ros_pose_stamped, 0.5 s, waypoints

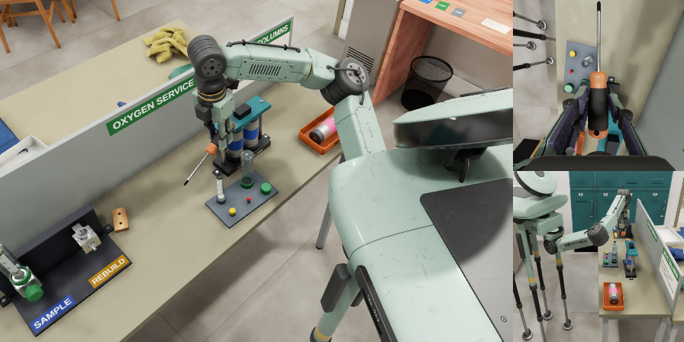R 543 319 219, 4 -6 -100, 76 65 -1, 32. Base. Camera -168 407 961, 61 -16 -78, -23 -97 3
pose: {position: {x: 0.5428, y: 0.3192, z: 0.2192}, orientation: {x: 0.417, y: 0.908, z: -0.018, w: 0.029}}
gripper: {position: 0.0321}
base: {forward: 0.0000, left: 0.0000, turn_left: 0.000}

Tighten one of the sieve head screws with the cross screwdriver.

pose: {position: {x: 0.6096, y: 0.3865, z: 0.2529}, orientation: {x: 0.042, y: 0.996, z: -0.001, w: 0.082}}
gripper: {position: 0.0000}
